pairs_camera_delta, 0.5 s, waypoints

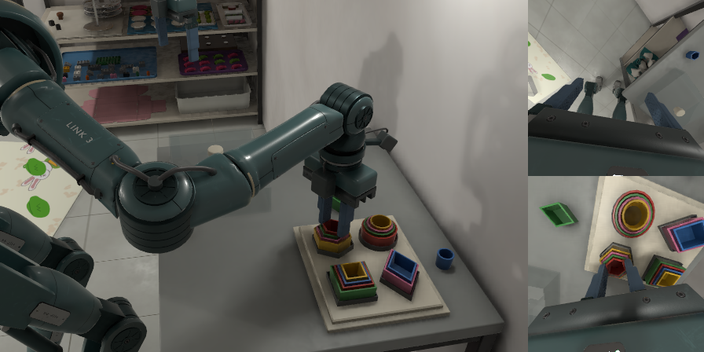R 115 76 841, 0 82 58, 64 44 -62, 31. L -189 -282 1128, 0 81 58, 65 44 -62, 110. Base. Camera 612, 0 -81 -58

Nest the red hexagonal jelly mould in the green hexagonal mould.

R: position x=+0 y=+0 z=+0 grip=+15 | L: position x=+0 y=+0 z=+0 | base forward=+0 left=+0 turn_left=+0.0
